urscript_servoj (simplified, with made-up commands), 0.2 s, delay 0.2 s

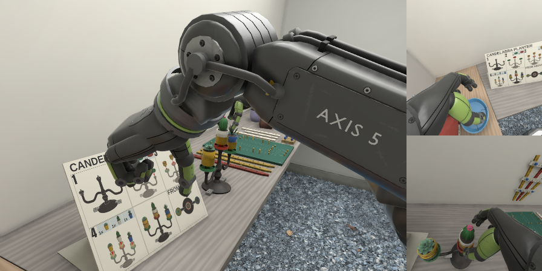R joints 74 85 -78 118 54 -57 89, 485 -380 254, 25 33 -91, 79 -61 0, 62, tips 15 8 125, 23 86 125, 7 86 125, -10 40 66, -22 39 59. L joints 112 89 -96 107 105 -64 20, 437 367 360, -4 -37 -93, -100 9 0, 62, tips 15 -8 124, 24 -86 126, 6 -85 126, -10 -40 66, -22 -39 60. Torso joints 451. Base. Camera 292 722 545, 23 -93 -29, -96 -27 9
right: servoj([1.2882, 1.4818, -1.3535, 2.0557, 0.9442, -0.9924, 1.5563])
right: rq_move(89)
right: set_thumb([0.015, 0.008, 0.125])
right: set_index([0.023, 0.086, 0.125])
right: set_middle([0.007, 0.086, 0.125])
right: set_ring([-0.010, 0.040, 0.066])
right: set_little([-0.022, 0.039, 0.059])
left: servoj([1.9502, 1.5465, -1.6711, 1.8645, 1.8321, -1.1163, 0.3492])
left: rq_move(91)
left: set_thumb([0.015, -0.008, 0.124])
left: set_index([0.024, -0.086, 0.126])
left: set_middle([0.006, -0.085, 0.126])
left: set_ring([-0.010, -0.040, 0.066])
left: set_little([-0.022, -0.039, 0.060])
set_torso([0.451])
set_base([0.000, 0.000, 0.0000])

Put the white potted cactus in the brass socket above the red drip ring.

right: servoj([1.3340, 1.6520, -1.2786, 2.0299, 1.1787, -0.9761, 1.3041])
right: rq_move(87)
right: set_middle([0.006, 0.086, 0.125])
right: set_ring([-0.010, 0.040, 0.065])
left: set_little([-0.021, -0.039, 0.059])
